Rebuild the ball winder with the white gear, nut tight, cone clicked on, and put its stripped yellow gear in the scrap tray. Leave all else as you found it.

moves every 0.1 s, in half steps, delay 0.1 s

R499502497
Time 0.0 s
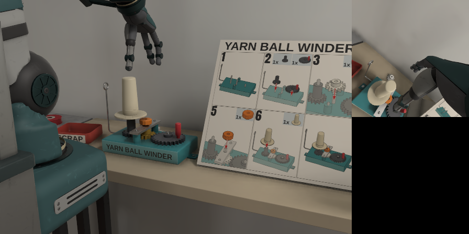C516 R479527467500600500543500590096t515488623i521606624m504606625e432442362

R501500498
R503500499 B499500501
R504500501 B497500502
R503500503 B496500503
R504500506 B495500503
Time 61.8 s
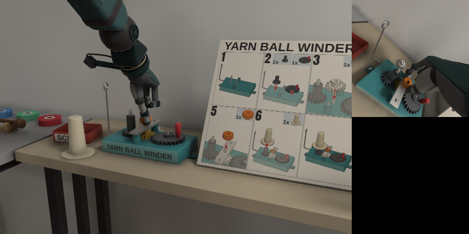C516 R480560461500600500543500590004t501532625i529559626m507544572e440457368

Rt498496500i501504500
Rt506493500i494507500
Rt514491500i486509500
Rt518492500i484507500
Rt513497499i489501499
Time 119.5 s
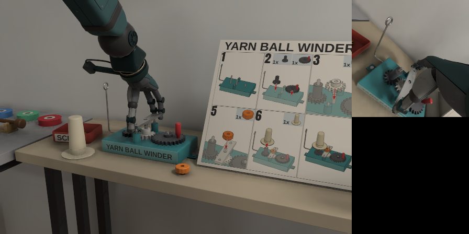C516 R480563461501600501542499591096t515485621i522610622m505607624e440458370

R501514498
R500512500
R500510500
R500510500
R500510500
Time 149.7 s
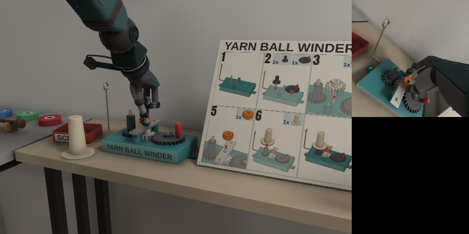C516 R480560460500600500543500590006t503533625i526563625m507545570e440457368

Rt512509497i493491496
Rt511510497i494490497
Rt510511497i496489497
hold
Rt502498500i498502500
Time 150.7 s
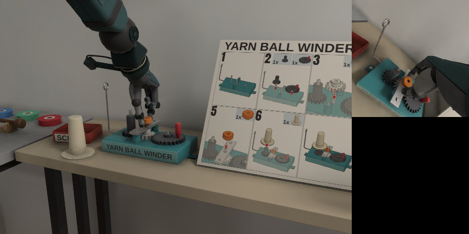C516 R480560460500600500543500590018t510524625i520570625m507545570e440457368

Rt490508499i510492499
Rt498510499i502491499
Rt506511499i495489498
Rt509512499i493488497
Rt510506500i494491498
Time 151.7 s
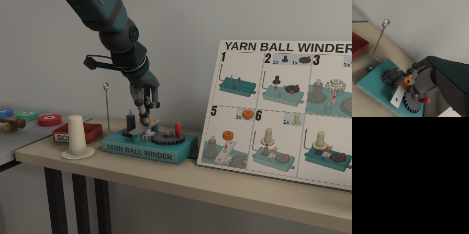C516 R480560460500600500543500590008t505531625i525564625m507545570e440457368

Rt512509497i493491497
Rt511511497i495490497
Ri497489497
Rt503499500i497501500
Rt501496500i498504500
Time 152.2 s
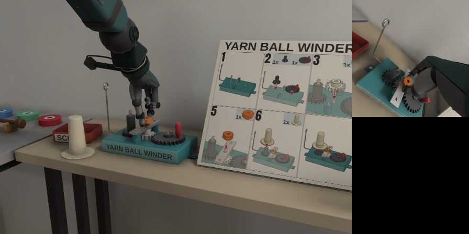C516 R480560460500600500543500590013t514528625i516567625m507545570e440457368

Rt501496500i500504500
Rt496497499i505502499
Rt489501500i511499500
Rt484506500i514495500
Rt486508500i512493500
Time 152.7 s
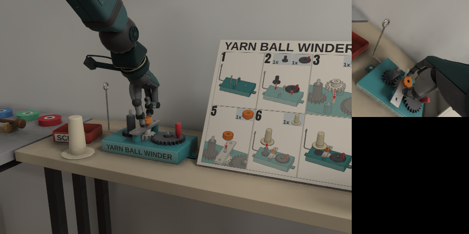C516 R480560460500600500543500590018t507525625i523570625m507545570e440457368

Rt495509499i505492499
Rt504511499i498490498
Rt510512499i494488497
Rt510507500i494490498
Ri494492498
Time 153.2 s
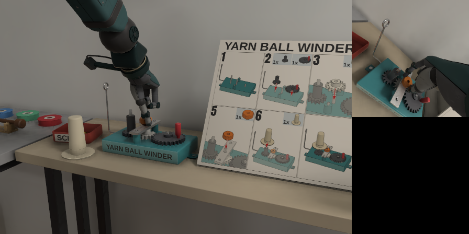C516 R480560460500600500543500590002t500536624i530561625m507545570e440457368

Rt510506499i494492497
Rt510506499i493492497
Rt511507498
Rt511508497i493491496
Rt512509497i494490496
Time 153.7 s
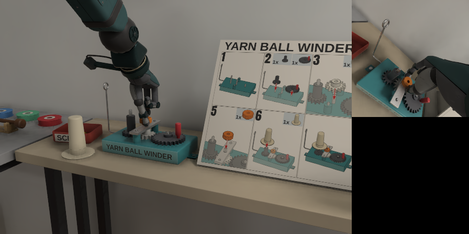C516 R480560460500600500543500590009t506531625i523565626m507545570e440457368

Rt511510497i494490497
Rt510511497i496489497
Rt504499500i496500500
Rt502497500i498503500
Rt501495500i500504500
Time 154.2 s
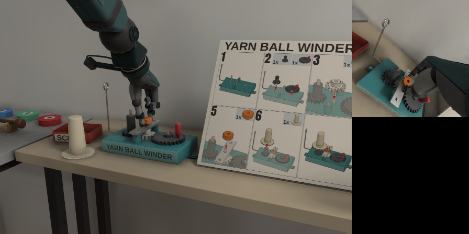C516 R480560460500600500543500590014t514527625i515568626m507545570e440457368

Rt498497499i503503499
Rt492499499i509500499
Rt486504500i513496500
Rt485508500i514493500
Rt491509500i508492500
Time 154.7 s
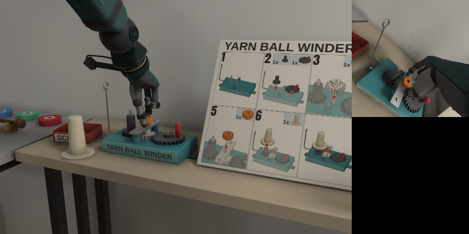C516 R480560460500600500543500590016t503526625i527568625m507545570e440457368

Rt500510500i501491499
Rt507512499i494489498
R500504500t510511499i493488497
Rt510506500i494491498
Ri494492497
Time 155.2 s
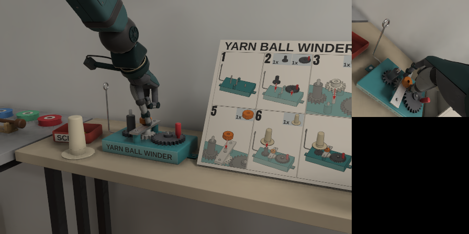C516 R480560460500600500543500590002t500536624i530561625m507545570e440457368

Rt511506499i494492497
Rt511507498i493492496
Rt512507497i493491496
Rt512508497i493491496
Rt511510497i494490497
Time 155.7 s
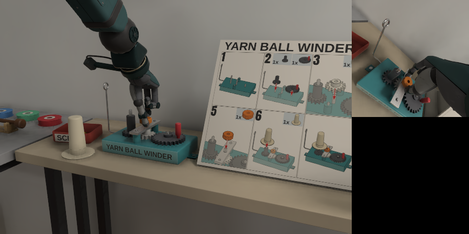C516 R480561460500600500543500590010t507530625i522565625m507545570e440457368

Rt510511497i496489497
Rt508512497
Rt503498500i498501500
Rt501495500i499504500
Rt500495500i501504500
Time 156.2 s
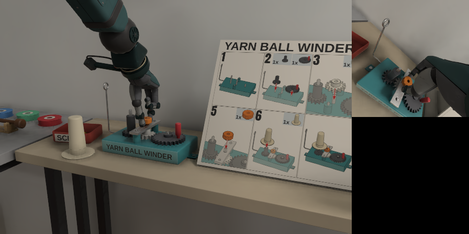C516 R480561460500600500543500590014t514527625i515568625m507545570e440457368

Rt495498500i506502500
Rt488502500i512498500
Rt484507500i514494500
Rt488509499i511492499
Rt496509499i503492499
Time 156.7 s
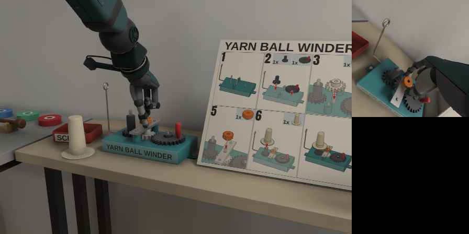C516 R480561460500600500543500590013t500527625i529567625m507545570e440457368

Rt505511499i497490498
Rt509512499i493488497
Rt510507500i494491498
Rt510506500
Rt510506499i494492497
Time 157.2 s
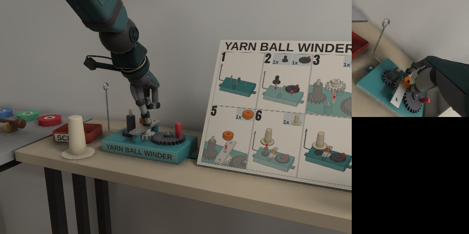C516 R480561460500600500543500590003t501535625i529562625m507545570e440457368

Rt511506498i494492496
Rt512507498i493492496
Rt512508498i493491497
Rt512509497i493490497
Rt511510497i494489497
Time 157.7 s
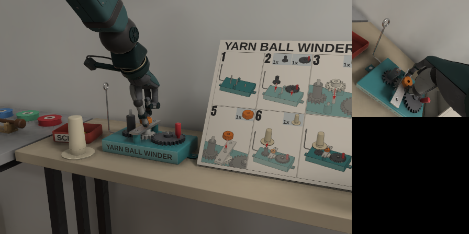C516 R480561460500600500543500590011t509530625i520566625m507545570e440457368

Rt509511497
Rt503499500i497500500
Rt502496500i499503500
Rt501495500i500504500
Rt497497499i504503499
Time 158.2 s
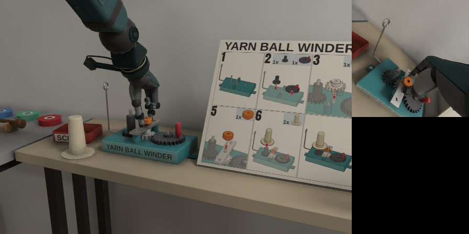C516 R480561460500600500543500590016t514526625i515569625m507545570e440457368

Rt490500500i510500500
Rt485505500i514495500
Rt486508500i513492500
Rt493509499i507492499
Rt502511499i499491498
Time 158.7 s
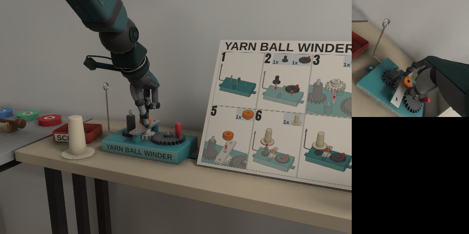C516 R480561460500600500543500590011t498529625i531565625m507545570e440457368

Rt508512499i494489498
Rt509511499i493489497
Rt510506500i494491498
Ri494492497
Rt511506499i494492497
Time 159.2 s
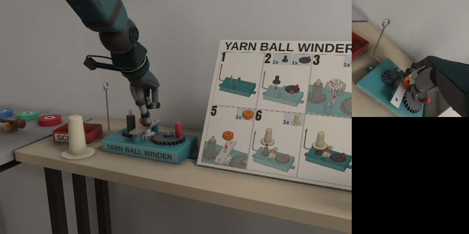C516 R480560460500600500543500590004t501534625i528562626m507545570e440457368

Rt512506498i494492496
Rt512507497i493491496
Rt512508497i493491496
Rt512510497i494490497
Rt511511497i496489497
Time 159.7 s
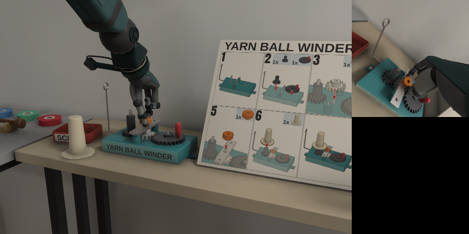C516 R480561460500600500543500590011t508529624i520566625m507545570e440457368

hold
Rt503497500i498502500
Rt501495500i500504500
Rt498496500i501504500
Rt493498500i507501500
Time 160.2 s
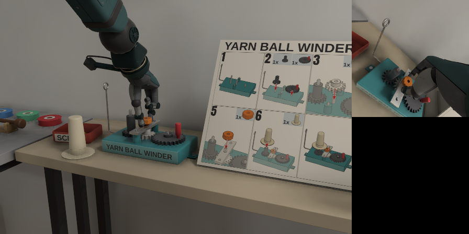C516 R480561460500600500543500590017t515525625i515570625m507545570e440457368

Rt487503500i513497500
Rt485507500i515493500
Rt490509500i510492500
Rt498510499i502491499
Rt506511499i495489498
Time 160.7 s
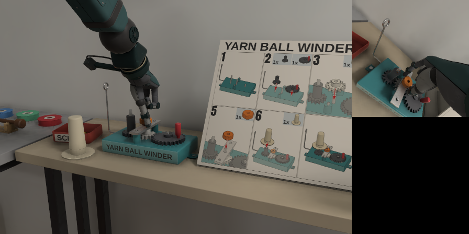C516 R480561460500600500543500590006t498533625i532562625m507545570e440457368

Rt509512499i493488497
Rt510506500i494491497
Ri494492497
Rt511506499i494492497
Rt511506498i493492496
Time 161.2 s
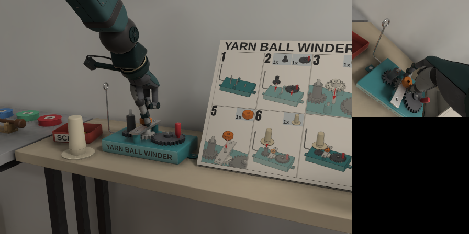C516 R480561460500600500543500590004t501534625i528562626m507545570e440457368

Rt512507497i493492496
Rt512508497i493491496
Rt512509497i494490497
Rt511510497i495489497
hold
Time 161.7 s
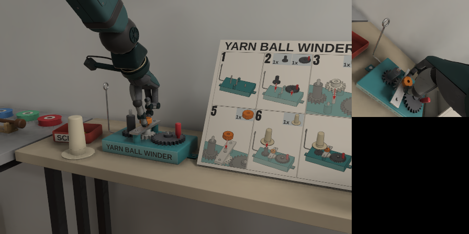C516 R480561460500600500543500590012t510529624i519567625m507545570e440457369

Rt503499500i497501500
Rt501496500i499504500
Rt500495500i500504500
Rt496497500i505502500
Rt489501500i511499500
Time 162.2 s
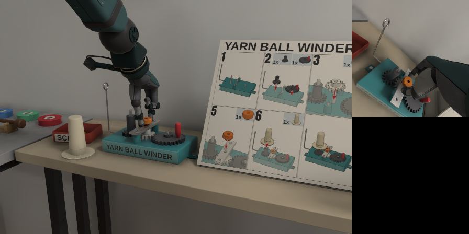C516 R480561460500600500543500590019t513524624i517571625m507545570e440457368

Rt485506500i515494500
Rt486508500i512492500
Rt495509500i505492499
Rt504511499i498490498
Rt509513499i493488497
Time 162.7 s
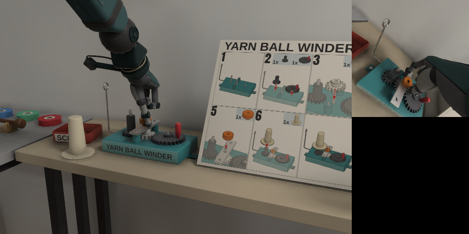C516 R480561460500600500543500590004t499534625i531561625m507545570e440457368

Rt510507500
Rt510506500i494492498
Rt510506499i494492497
Rt511507498i494492496
Rt511507497i493492496
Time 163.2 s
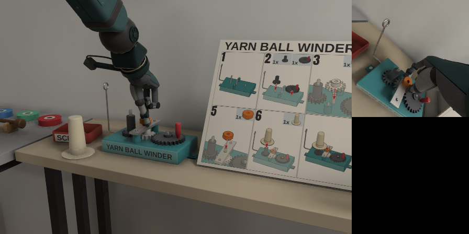C516 R480561460500600500543500590006t502533625i527563626m507545570e440457368

Rt512508497i493491496
Rt512509497i493490497
Rt511510497i494490497
Rt510511497
Rt504499500i497500500
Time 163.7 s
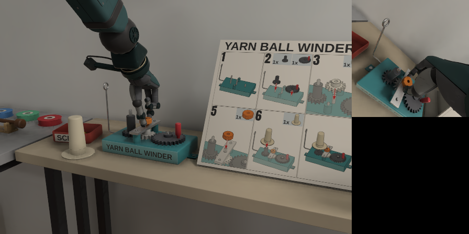C516 R480561460500600500543500590012t512529624i516567625m507545570e440457369

Rt502497500i499503500
Rt501496500i500504500
Rt498497500i502503500
Rt492499500i509500500
Rt486504500i514496500
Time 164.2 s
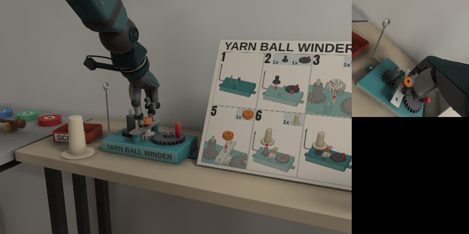C516 R480561460500600500543500590019t513524625i516571625m507545570e440457368

Rt485508500i514493500
Rt491509499i508492499
Rt500510499i500491498
Rt508511499i495489498
Rt509511499i493488497
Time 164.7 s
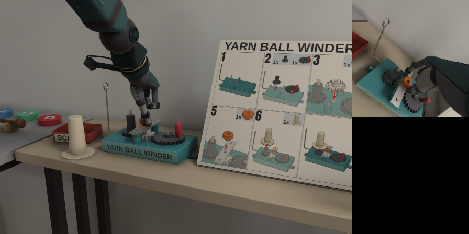C516 R480561460500600500543500590003t499535624i531561625m507545570e440457368

Rt510506500i495491498
Ri495492497
Rt511506499i494492497
Rt511506498i493492496
Rt512507498i492492497
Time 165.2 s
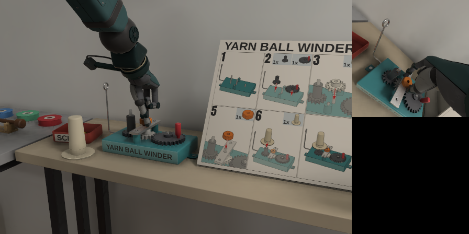C516 R480561460500600500543500590006t503533625i527563625m507545570e440457368

Rt512508497i493491496
Rt512510497i494490497
Rt511511497i495489497
Rt509512497
Rt504498500i498501500
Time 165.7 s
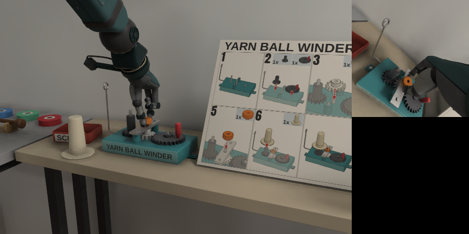C516 R480561460500600500543500590012t513528625i515567625m507545570e440457368

Rt502495500i500504500
Rt500495500
Rt494498500i506502500
Rt488502500i512498500
Rt485507500i515494500
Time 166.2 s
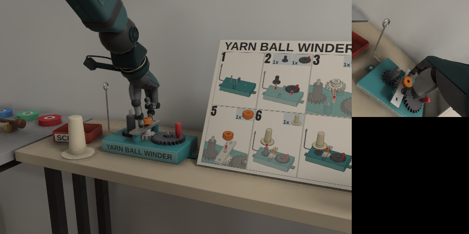C516 R480561460500600500543500590019t511524625i519571626m507545570e440457368

Rt488509499i511492499
Rt496509499i503492499
Rt505511499i497490498
Rt509512499i493488497
Rt510507500i494491498
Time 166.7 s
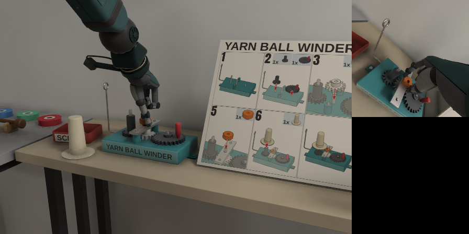C516 R480561460500600500543500590002t500535624i530561625m507545570e440457368

hold
Rt510506499i495492497
Rt511506498i494492496
Rt512507498i493492496
Rt512508498i492492497
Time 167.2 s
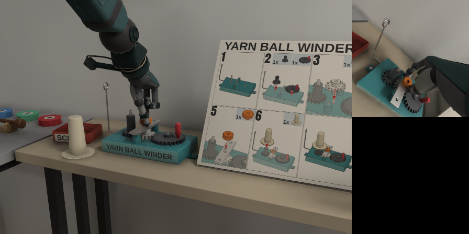C516 R480561460500600500543500590007t504532624i526563625m507545570e440457368

Rt512509497i493491497
Rt511510497i494490497
Rt509512497
Rt504499500i497501500
Rt502497500i499504500
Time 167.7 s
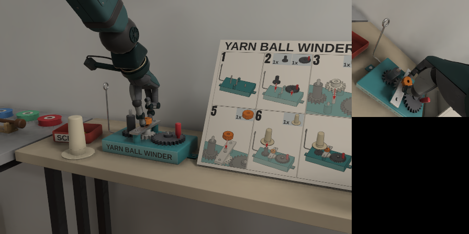C516 R480561460500600500543500590013t513528625i516567625m507545570e440457368

R500502500t501496500i500504500
Rt497497500i503503500
Rt490500500i509500500
Rt485505500i514495500
Rt486508499i514492499
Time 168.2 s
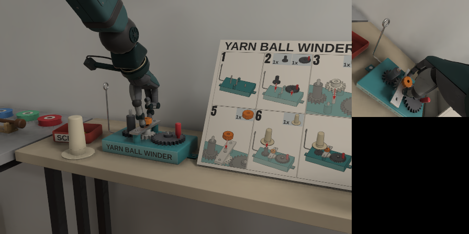C516 R480561460500600500543500590018t507524625i522571626m507545570e440457368

Rt493509499i507492499
Rt502510500i499491499
Rt508512499i494489498
Rt509511499i493489497
Rt510506499i495492497
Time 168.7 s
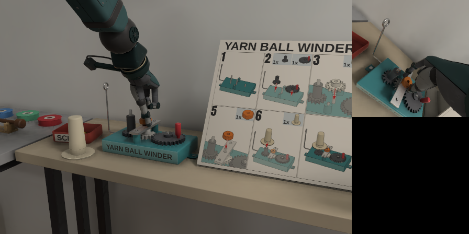C516 R480561460500600500543500590002t500536625i530561625m507545570e440457368

Ri495492497
Rt511506499i494492497
Rt511506498i493492497
Rt512507498i493492497
Rt512509497i493491496
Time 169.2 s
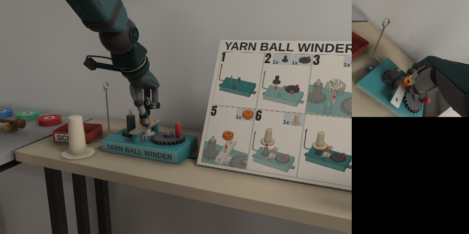C516 R480561460500600500543500590008t504531625i524564626m507545570e440457369

Rt511510497i494490497
Rt511511497i496489497
Ri498489497
Rt503498500i498502500
R500502500t501495500i499505500
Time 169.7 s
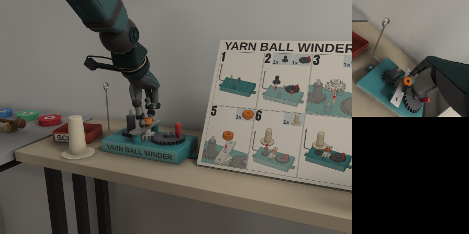C516 R480561460500600500543500590014t514527625i515567625m507545570e440457368

Rt499496500i502504500
Rt493499500i507502500
Rt487503500i513497500
Rt485507499i515493499
Rt489509499i510492499
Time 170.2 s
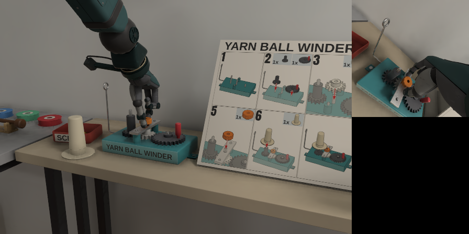C516 R480561460500600500543500590014t502527625i528568625m507545570e440457368

Rt498509499i502491499
Rt506511499i495489498
Rt509512499i493488497
Rt509506500i494491498
Rt510506500i495492498
